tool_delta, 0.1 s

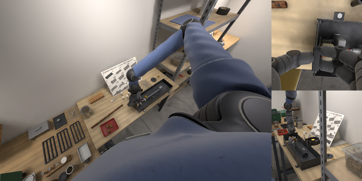R -11 802 403, 0 100 -2, 79 1 62, 8, tips 0 -17 159, 15 14 159, -15 14 159. Base. Head -24 55. Camera 1729, 0 82 57, 100 0 0

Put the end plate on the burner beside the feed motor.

R500501514500500500492t500512493i500490495m500491495 B500500500
